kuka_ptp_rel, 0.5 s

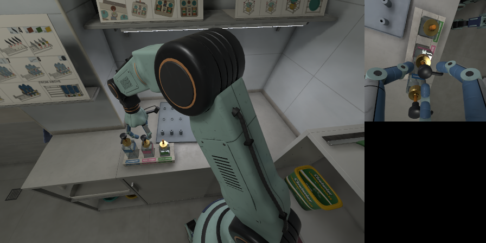R joints -25 28 92 -2 62 -123, 453 214 1039, -11 -4 -99, -85 52 7, 45, tips 0 -31 146, 26 15 147, -27 16 147. Torso joints 313. Base. Camera 41 182 1562, 61 -24 -76, -37 -93 0

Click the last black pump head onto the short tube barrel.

PTP_REL {A1 11.45, A2 -1.31, A3 1.41, A4 -1.50, A5 -2.73, A6 13.93}
GRIP(46.1)
